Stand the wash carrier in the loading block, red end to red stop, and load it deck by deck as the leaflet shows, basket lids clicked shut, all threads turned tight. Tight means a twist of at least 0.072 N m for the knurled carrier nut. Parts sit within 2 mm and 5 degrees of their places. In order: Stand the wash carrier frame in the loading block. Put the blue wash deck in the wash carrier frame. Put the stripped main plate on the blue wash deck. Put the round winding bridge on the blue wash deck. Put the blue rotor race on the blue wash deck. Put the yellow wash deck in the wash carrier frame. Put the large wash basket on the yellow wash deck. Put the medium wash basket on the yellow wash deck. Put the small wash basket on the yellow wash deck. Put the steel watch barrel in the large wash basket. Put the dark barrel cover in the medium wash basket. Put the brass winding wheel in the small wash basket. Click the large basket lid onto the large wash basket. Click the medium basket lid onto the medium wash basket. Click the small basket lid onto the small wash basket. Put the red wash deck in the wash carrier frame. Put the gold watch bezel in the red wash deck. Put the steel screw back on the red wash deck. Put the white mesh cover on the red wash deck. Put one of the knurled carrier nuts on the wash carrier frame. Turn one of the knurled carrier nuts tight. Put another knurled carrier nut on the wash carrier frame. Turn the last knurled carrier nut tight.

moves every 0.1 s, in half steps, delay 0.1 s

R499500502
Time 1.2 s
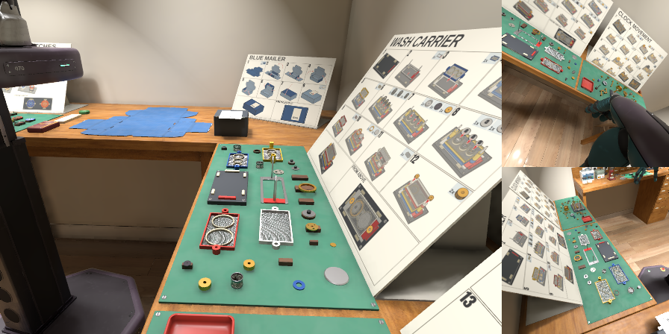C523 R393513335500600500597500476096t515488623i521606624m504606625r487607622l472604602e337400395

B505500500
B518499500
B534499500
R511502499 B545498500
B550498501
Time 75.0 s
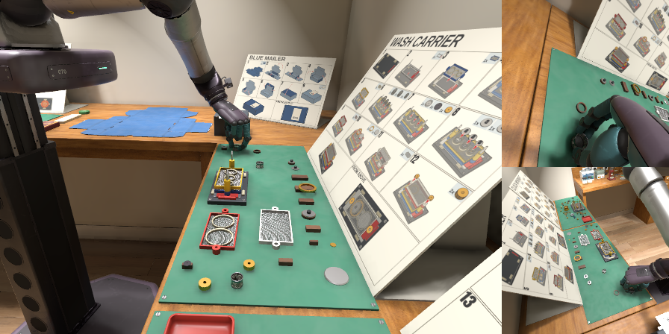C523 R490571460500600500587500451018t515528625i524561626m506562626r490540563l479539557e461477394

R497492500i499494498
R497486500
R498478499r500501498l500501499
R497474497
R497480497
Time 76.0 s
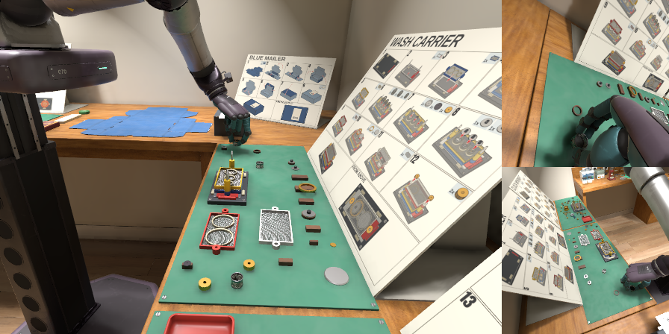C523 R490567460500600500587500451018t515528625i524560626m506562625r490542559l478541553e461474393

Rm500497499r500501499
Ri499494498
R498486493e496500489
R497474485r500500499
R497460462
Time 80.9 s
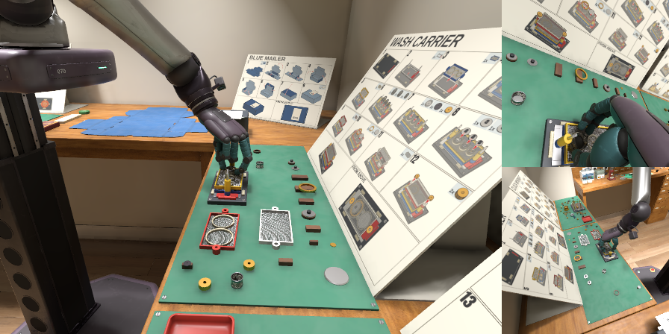C523 R489565403500600500588501452029t515525625i524569625m507569625r490541565l478540559e426463351

R504456508r500499501
R511436519i499499500e498458509
R524436540l500499500
R541454564
R555488582
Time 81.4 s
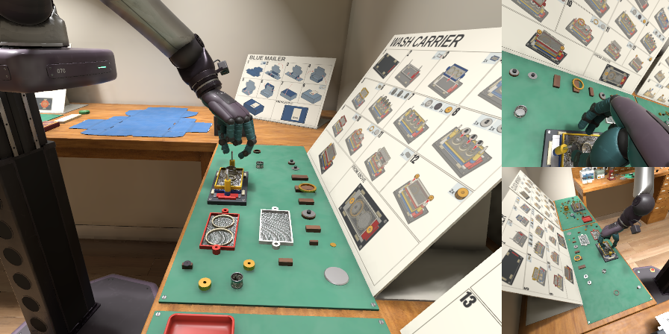C523 R492555407500600500588500452030t515524625i523569625m507569625r490540566l478539559e426457353

R563522594e591542568
R560548592e590564570
R550560578498500499500e577566564
R535558556e555558549
R519550533
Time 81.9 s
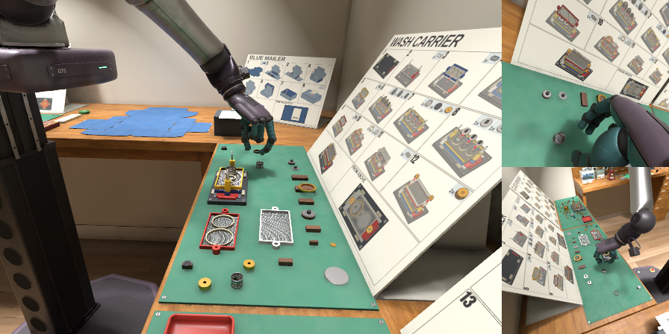C523 R505561425499600500588501452030t515524625i523569625m507569625r490540566l478539559e443464366

R509536515
R502520504
hold
hold
hold
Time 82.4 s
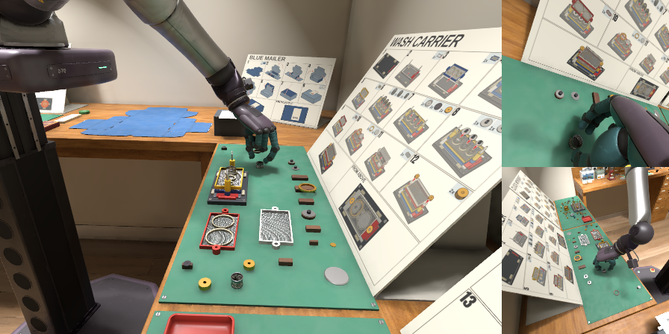C523 R507567428500600500588500452030t515524625i523569625m507569625r490540566l478539559e448470370

R498504499501502498500
R498508499
R498512499
R498512499
R498514499
R498514499
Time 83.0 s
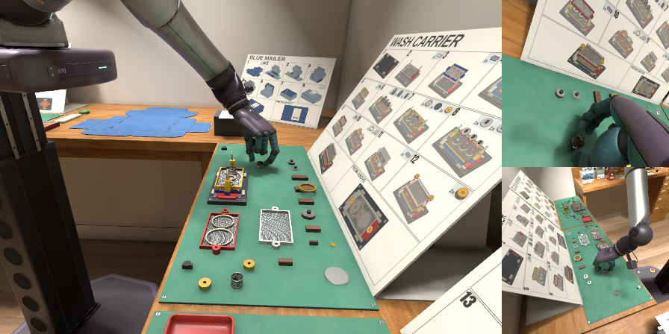C523 R507569428501600500587500451030t515524625i523569625m507569625r490540566l478539559e448472371

hold
R498504499500502500500
hold
hold
hold
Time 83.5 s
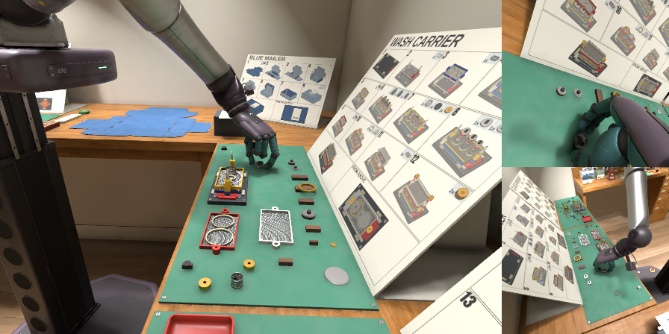C523 R507571428500600500587500451030t515524625i523569625m507569625r490540566l478539559e449473371

Rt500506500i500496500m500495500
hold
Rt500506500i500496500m500495500
Rt500505500i500496500m500495500
Rt500505500i500496500m500495500
Rt500505500i500496500m500495500
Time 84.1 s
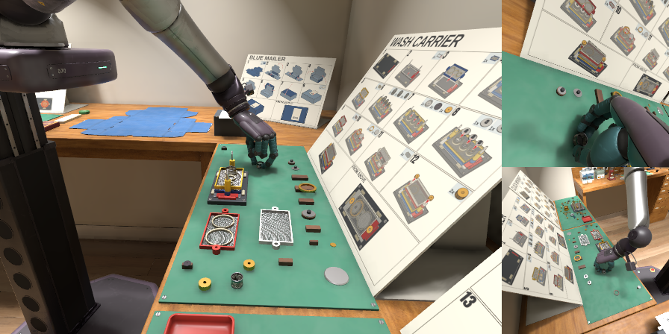C523 R507571428500600500587500451017t515531625i523564625m507562625r490540566l478539559e449473371

R497498500t500500499i500495500m500500499
Rt500505499i500499500m500498499
Rt501509497i500498499m500496498r500500498l501501499
Rt501511497r500500497l501501497
Rt501508498
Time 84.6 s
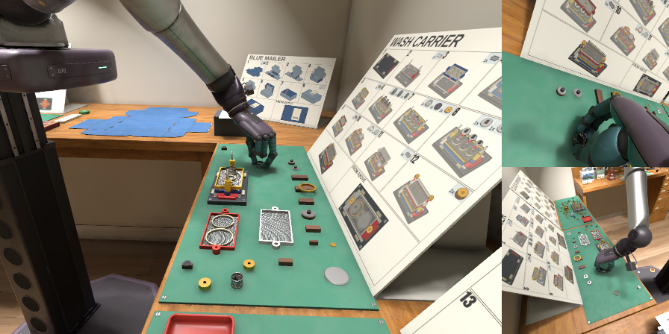C523 R507571428500600500587500451014t515533625i524562626m507561625r490540565l479539559e449473371

Ri499497499r500500497
R498498499t500506499r500500497l500500498
R498492499l500500498
R498484499
R498476499t500507498r500501498l500501498
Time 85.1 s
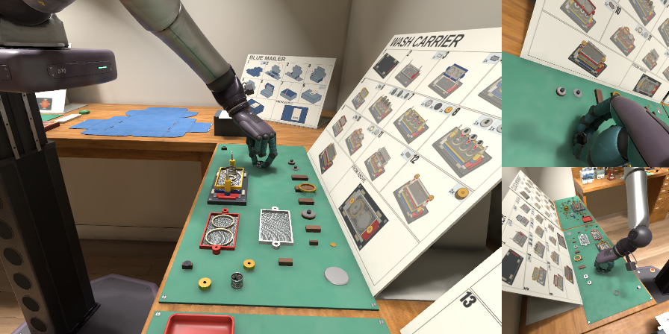C523 R507571428500600500587500451014t515533625i524562625m507561625r490540561l479540555e449473371

R496474499
R496480499
hold
hold
hold
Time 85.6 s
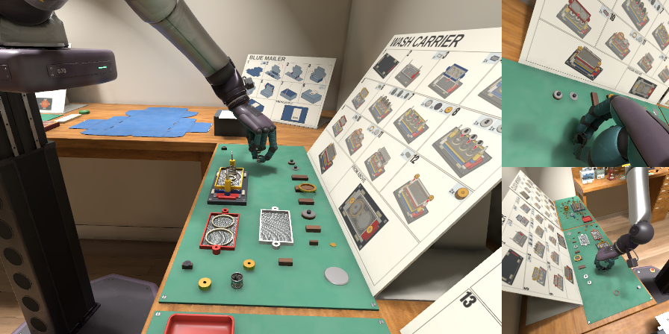C523 R507567428500600500587500451014t515533625i524562625m507561625r490541559l479541553e448470371

R497488497
R495476493500498500500e490488490
R486462479e478474477
R477452461500496500500e462464462
R466444440500496500500e441448445
R456444421500494500500e423444436
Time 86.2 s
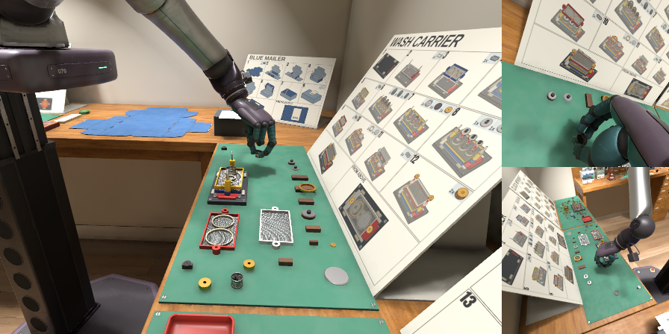C523 R505562425500600500587500452014t515533625i524562625m507561625r490541559l479541553e445466367

R446452408500494500500e410444433
R442466400500494500500e398450429
R442488400502494501500e402466440
R446512408502494501500e413484448
R457536429e438510458
